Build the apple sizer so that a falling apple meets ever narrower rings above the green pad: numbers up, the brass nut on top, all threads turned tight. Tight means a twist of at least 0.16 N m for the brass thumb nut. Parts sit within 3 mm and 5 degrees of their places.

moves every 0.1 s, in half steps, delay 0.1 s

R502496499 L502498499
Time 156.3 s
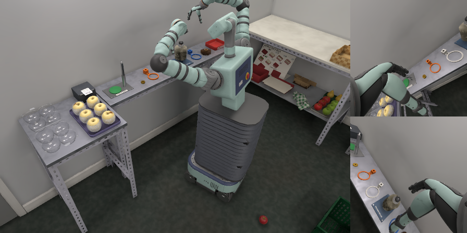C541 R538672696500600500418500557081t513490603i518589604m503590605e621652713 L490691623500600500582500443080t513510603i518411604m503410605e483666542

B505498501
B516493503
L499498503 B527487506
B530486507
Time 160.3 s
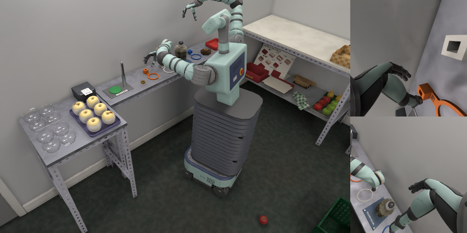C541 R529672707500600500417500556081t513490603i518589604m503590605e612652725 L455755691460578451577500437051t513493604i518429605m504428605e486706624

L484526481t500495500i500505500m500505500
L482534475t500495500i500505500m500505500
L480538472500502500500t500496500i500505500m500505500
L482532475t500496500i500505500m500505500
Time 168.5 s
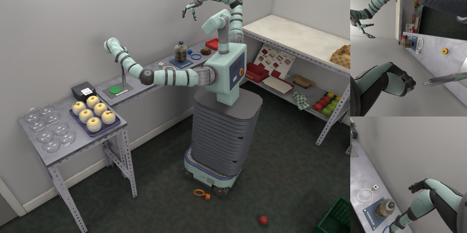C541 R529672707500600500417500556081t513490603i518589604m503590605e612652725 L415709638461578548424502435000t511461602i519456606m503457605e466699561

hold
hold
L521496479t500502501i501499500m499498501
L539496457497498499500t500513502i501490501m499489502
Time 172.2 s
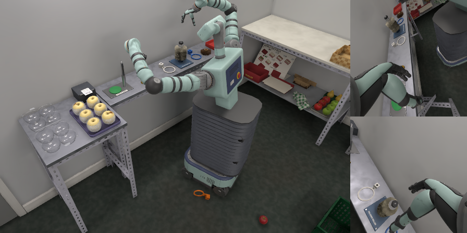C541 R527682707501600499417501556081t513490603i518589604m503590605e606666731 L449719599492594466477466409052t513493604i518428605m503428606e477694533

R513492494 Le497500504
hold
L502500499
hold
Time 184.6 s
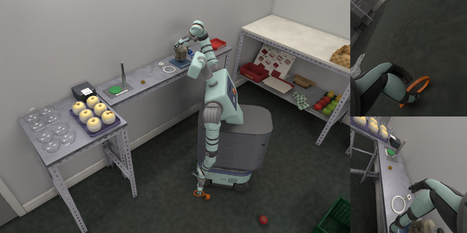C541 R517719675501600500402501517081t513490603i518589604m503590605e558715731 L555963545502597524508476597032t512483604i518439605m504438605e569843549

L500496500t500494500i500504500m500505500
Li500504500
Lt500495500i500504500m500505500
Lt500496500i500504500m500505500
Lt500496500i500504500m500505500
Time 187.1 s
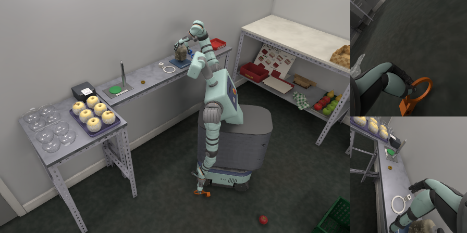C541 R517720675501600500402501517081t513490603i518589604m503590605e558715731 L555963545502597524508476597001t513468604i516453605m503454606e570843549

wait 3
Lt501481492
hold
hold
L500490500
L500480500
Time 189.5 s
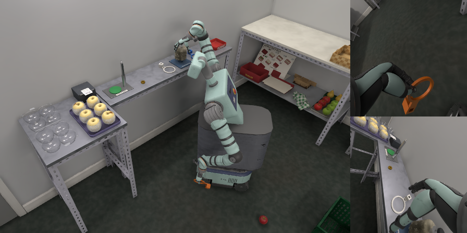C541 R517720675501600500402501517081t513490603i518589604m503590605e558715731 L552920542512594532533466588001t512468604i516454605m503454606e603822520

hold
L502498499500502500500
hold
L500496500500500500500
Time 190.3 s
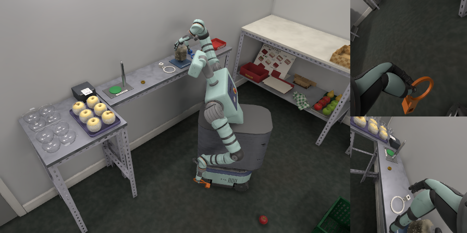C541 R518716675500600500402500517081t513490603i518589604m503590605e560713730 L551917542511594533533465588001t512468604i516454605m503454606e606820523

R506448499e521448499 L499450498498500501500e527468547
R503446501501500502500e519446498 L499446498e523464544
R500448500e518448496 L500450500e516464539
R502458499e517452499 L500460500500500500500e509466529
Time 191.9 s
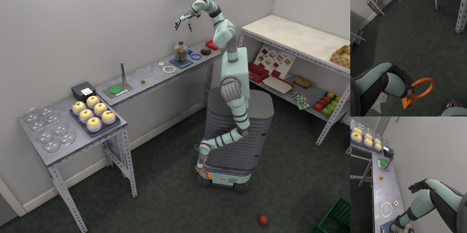C541 R518678675499600500402499517081t513490603i518589604m503590605e576668728 L551879542511594532533466588001t511468604i516454605m505453605e615788549

R497466499e508458498 L502464499e496462529
R497476499e509464500 L504474500499500498500m499512493e490464525
R498488501e505478502 L506484499e490478525
R498496501 Le494494520
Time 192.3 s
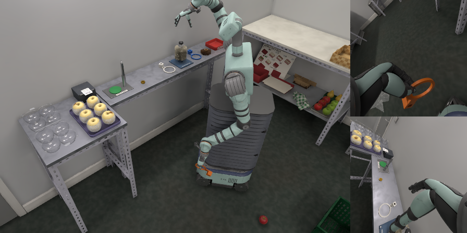C541 R518672675500600500402500517081t513490603i518589604m503590605e578659727 L552873542512594532533466588001t511468604i516455605m503454605e614780555

Lt502481492m502510495
R501494497500500500500
hold
R505494497
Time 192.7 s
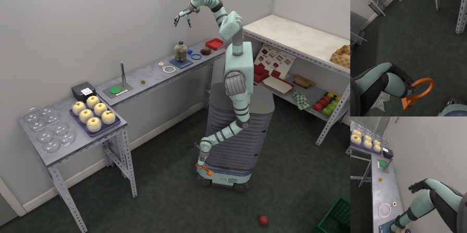C541 R517673675501600500402501517081t513490603i518589604m503590605e578658727 L552873542512594532533466588002t511468604i516455605m503453605e614779557

B501500498
B504502488
B509505472
B515507457
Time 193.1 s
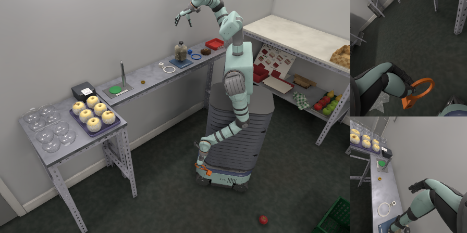C541 R518672677500600500402500520081t513490603i518589604m503590605e579658728 L549873543513594531536466587002t511468604i516455605m504453605e612779557

B520509445
Lt503481492m500511494 B522510437
B524511433
L502496499 B524511433
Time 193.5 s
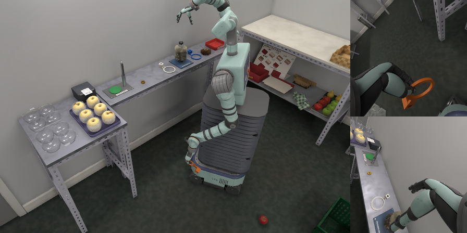C541 R521673691501600500407501537081t513490603i518589604m503590605e590658730 L529873554518594529550466580002t511468604i516455605m503454605e595779556

Lt503481492m502509495 B522510437
B519508446
B515506458
Lm500510494 B510505472
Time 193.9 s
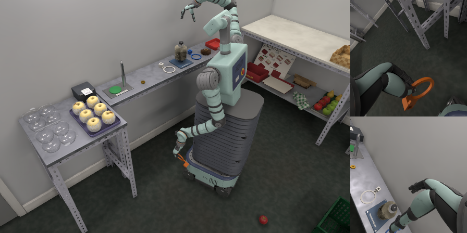C541 R527672704500600500415501553081t513490603i518589604m503590605e603658730 L510873568523594525564466569002t512469604i516455605m504454605e575779558

B504502487
hold
hold
Lm502508496
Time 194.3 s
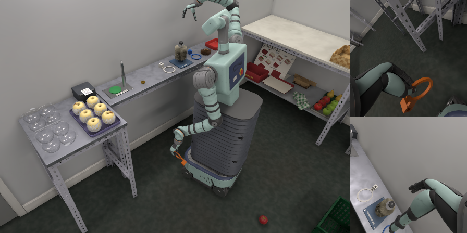C541 R529672707500600500417500556081t513490603i518589604m503590605e607658730 L507873571524594524566466567001t512469604i516454605m502455605e570779560

hold
hold
Lm500510494
hold
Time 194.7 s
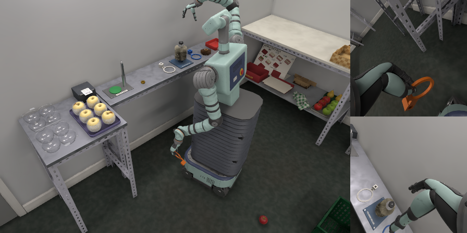C541 R529672707500600500417501556081t513490603i518589604m503590605e607658730 L507873571524594524566466567002t512469604i516455605m504454605e570779560

hold
Lm501508496
L499496498
L491490495502502504500e499498483
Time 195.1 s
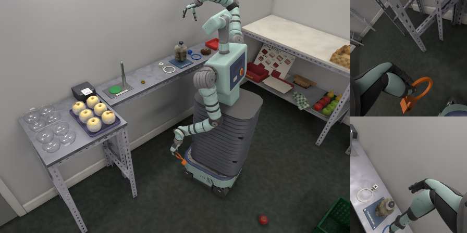C541 R529672707500600500417500556081t513490603i518589604m503590605e607658730 L507873571524594524566466567001t512469604i516454605m502455605e570779560

L480480490504504509500e495496461
L472470487506508513500e492492442
L467464482508510516500e489488430
L460454481509512520500e486484420
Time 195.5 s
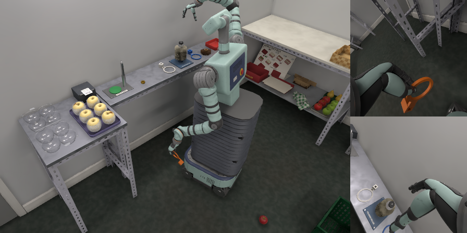C541 R529672707500600500417500556081t513490603i518589604m503590605e607658730 L502868569518595526572470563001t512469604i516454605m502454605e569778552

L457446483509514524500e483478417
L457440485509514524500e489474430
L458436487510514526500e497476448
L462436489510514526500e510480464
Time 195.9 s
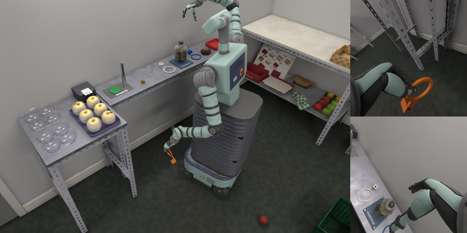C541 R529672707500600500417500556081t513490603i518589604m503590605e607658730 L492856566504595531582479553001t512469604i516454605m502455605e567773535

L463434491510514526500
L464432495508512527500
L468430498509512529500
L471430498509514529500
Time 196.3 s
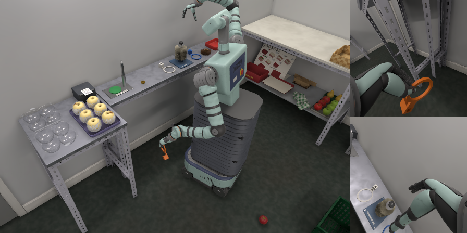C541 R529672707500600500417500556081t513490603i518589604m503590605e607658730 L483842564488592538590494544001t512469604i516454605m502455605e568769528

L472428502508514527500
L473428504508512527500t501481492
L477428507509512529500
L479428512509514529500
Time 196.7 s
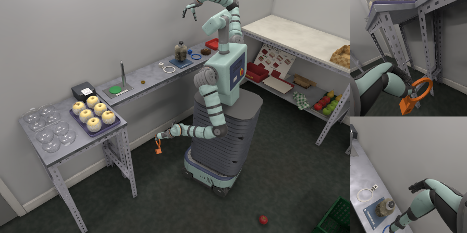C541 R529672706500600500417500556081t513490603i518589604m503590605e607658730 L476826565474585546593511534001t512469604i516454605m502455605e570764522

L482428513508514527500
L483428515508514527500
L486426518508514527500
L490428520508514527500
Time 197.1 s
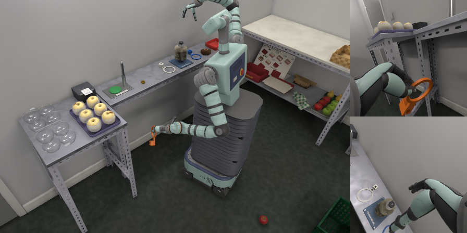C541 R529672707500600500417500556081t513490603i518589604m503590605e607658730 L471810569463575554593528525001t512469604i516454605m502455605e572762520

L491430522508514527500
L492430526508514527500
L494430529508514527500
L497434530508516527500
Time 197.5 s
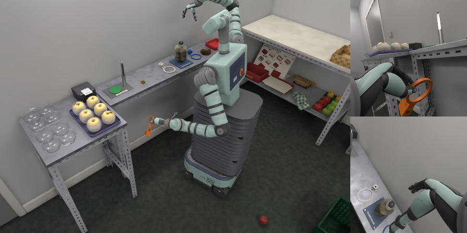C541 R529672707500600500417500556081t513490603i518589604m503590605e607658730 L469794575455564562588545517001t512469604i516454605m502455605e573761519

L500434533510516526500
L503436534508516527500
L506438537508516527500
L508440540508518527500
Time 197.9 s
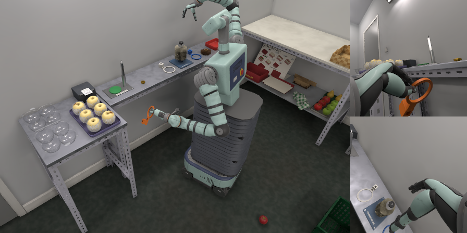C541 R529672707500600500417500556081t513490603i518589604m503590605e607658730 L469780583451550572578561510001t512469604i516454605m502455605e572762520

L509442542508518525500
L511444541508516525500e487516515
L512446543509516524500t500481492m502507497e487520519
L512450545509518524500e480520518
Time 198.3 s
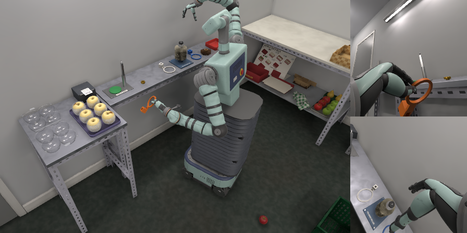C541 R529672706500600500417500556081t513490603i518589604m503590605e607658730 L471767592453537580566575505001t512468604i516454605m502455605e570764522

L515452546508518525500
L516456548508518525500m500509495
L517460550508518525500
L517464550508518525500
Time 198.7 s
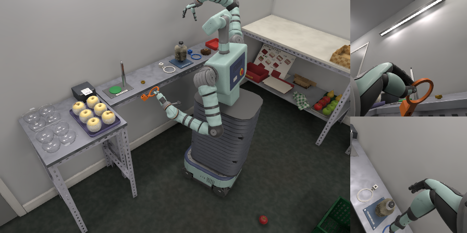C541 R529672707500600500417500556081t513490603i518589604m503590605e607658730 L474757604459523588551586501001t512468604i516454605m503455605e565768526

L518470551508518525500m502506497
L517476554507518523500
L513480556507518523500
L512486558507520523500m500508495
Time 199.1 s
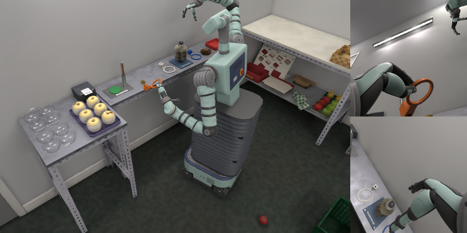C541 R529672707500600500417500556081t513490603i518589604m503590605e607658730 L478751616467512594535594500001t512468604i516454605m504455605e557773531

L514494562504520522500
L511504566502520523500
L508512569501520521500t499481492m502506497
L504520569499520521500m502505498
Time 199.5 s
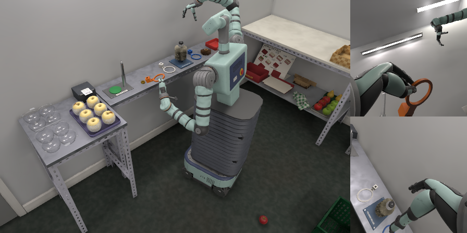C541 R529672707500600500417500556081t513490603i518589604m503590605e607658730 L480751631481504598517599500001t512468604i516454605m502456604e546778538

L502526565496520520500
L499530558495518518500m501508496
L496530548493514514500
L495526536493510512500
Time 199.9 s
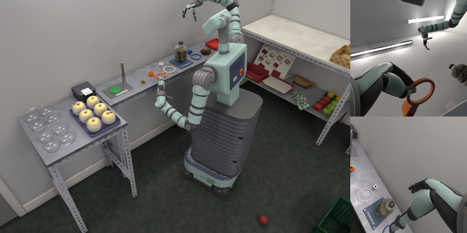C541 R529672707500600500417500556081t513490603i518589604m503590605e607658730 L480758645494504600503600496001t512468604i516454605m503454605e532780547

L494518525494508510500
L497508512
hold
hold
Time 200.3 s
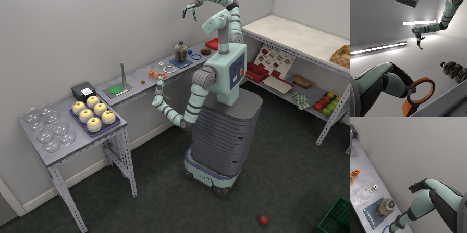C541 R529672707500600500417500556081t513490603i518589604m503590605e607658730 L479762650498508600497600492001t512468604i516454605m504454605e525779551

hold
hold
hold
L504496498e505504506
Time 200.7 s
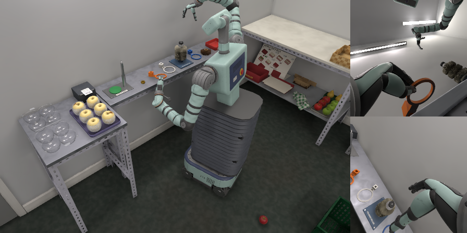C541 R529672707500600500417500556081t513490603i518589604m503590605e607658730 L479762650498508600497600492001t512468604i516454605m504454605e525779551

hold
hold
hold
L501508497t501482493m500509495
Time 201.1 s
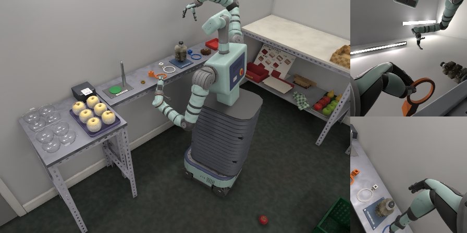C541 R529672707500600500417500556081t513490603i518589604m503590605e607658730 L480761650498508600497600492001t512468604i516454605m504454605e526780551

L501518497
L502522499
L502522499m501507496
L502520499
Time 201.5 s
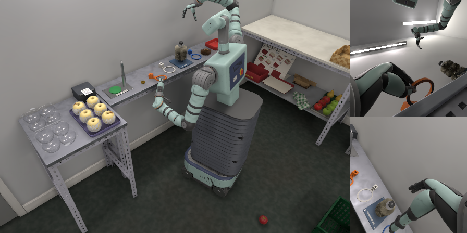C541 R529672707500600500417500556081t513490603i518589604m503590605e607658730 L480766650498508600497600492001t512468604i516454605m503455605e526780552

L502516499
L502512499
L502508499
hold
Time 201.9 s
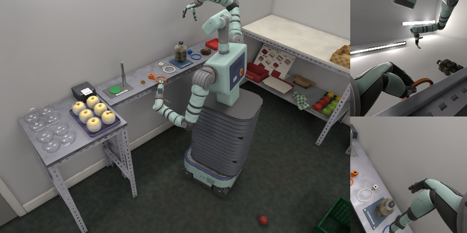C541 R529672707500600500417500556081t513490603i518589604m503590605e607658730 L480770650498508600497600492002t512469604i516454605m503454605e527780553

hold
hold
R509518514496500502500t500505501i500495501m500494500 Lt500490497i500506497m500504498
R516542530490498507500t500511501i500489501m500489500 L499498498t500499500i500501500m500501500
R523554540482498513500t500511501i500488501m500488500 Lt500501500i500499500m500499500
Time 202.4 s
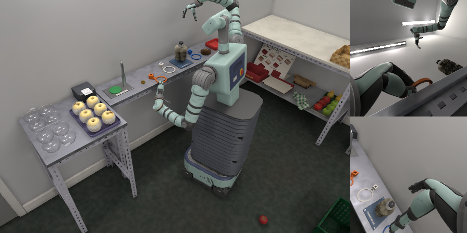C541 R530674708500600499417500556081t513491604i518588605m503588605e608660731 L480770650498508600497600492002t512469605i516455605m503455605e527780553

R526558545473498517500t500512500i500489500m500488500 L503496496t500501500i500498500m500498500
R526560545469496519500t500505500i500498500m500498500 L504492476t500502500i500498500m500498500
R525560543467496520500t501521499i500488500m500494500 L500486449i500497500m500497500
R524558542467496520500t500503500i500497500m500497500 L498474426499500498500t500507499i500492500m500491500
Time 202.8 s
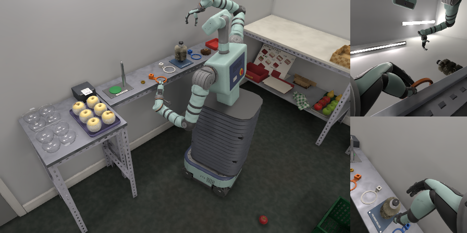C541 R534688717488597480416501554058t513504605i518574606m503575605e625673735 L480770648498508600497600492007t512472605i516452605m503452605e527780551

R523558540469496519500t500514499i500492500m500493500 L496462413496498497500t501512499i501486500m500486500
R522560543472498520500t500493500i500503500m500499500 L492450413489494492500t501516500i501483501m500483500
R521558543474498519500t500494500 L489444421481490487500t501518500i501481500m500482500
R518550538482498513500 L490444436476486483500t500514500i501486500m500486500
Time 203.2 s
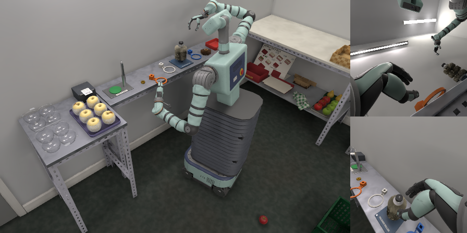C541 R539701726475587457414501551042t513515604i518568606m503570605e642679730 L479763630496513599501599487030t512482604i517439605m503439606e531775535

R516538528492500506500 L489448450474484482500
R509520514 L487448459474486482500
L487448464475486481500
R499498498500500500500 L486446467475484481500
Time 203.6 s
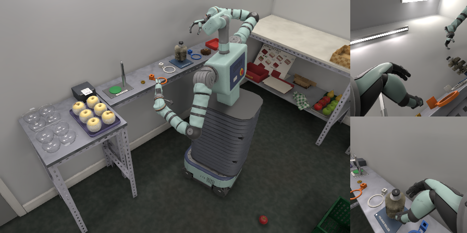C541 R542710732470581449414500551052t513507605i518572606m503572605e647680727 L476752618489534593516593468057t512496604i518426605m503426606e530762516

R501496497 L485444469474484482500
L485442474474484482500
L485440478474484482500
L482438482474484482500
